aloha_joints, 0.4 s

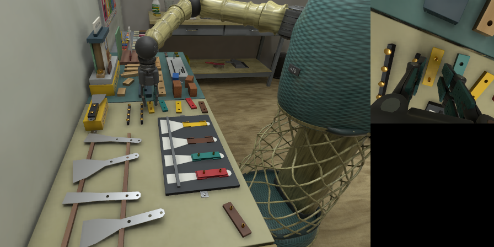R joints 95 48 75 107 90 78 -32, 721 -206 43, 0 0 -100, -100 0 0, 35. Torso joints 658. Base. Camera 778 635 523, -21 -78 -59, -97 23 4
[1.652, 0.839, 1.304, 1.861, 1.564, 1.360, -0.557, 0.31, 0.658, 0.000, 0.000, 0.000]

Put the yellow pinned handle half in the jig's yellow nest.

[1.624, 0.835, 1.301, 1.858, 1.539, 1.342, -0.552, 0.29, 0.659, 0.000, 0.000, 0.000]
